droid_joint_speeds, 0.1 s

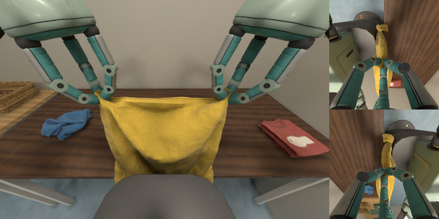R joints 137 36 -78 110 -82 126 75, 283 -119 1191, -1 15 -99, -85 52 8, 2, tips 0 -7 147, 8 6 146, -9 6 146. L joints 131 35 -70 109 -89 133 75, 284 121 1191, -1 -14 -99, 85 52 -8, 2, tips 0 5 147, 10 -7 146, -7 -6 146. Torso joints 254. Base. Head 0 40. Camera 110 0 1299, 76 0 -65, 0 -100 0

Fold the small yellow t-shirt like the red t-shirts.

[-0.22, 0.04, -0.10, 0.10, -0.14, -0.19, 0.02, 0.69, 0.000, 0.000, 0.000, 0.000, 0.000, 0.000, 0.000, 0.000, 0.000, -0.14, 0.01, -0.17, 0.07, -0.21, -0.13, 0.02, 0.68, 0.000, 0.000, 0.000, 0.000, 0.000, 0.000, 0.000, 0.000, 0.000, 0.000, 0.000, 0.000, 0.00, 0.00, 0.00]
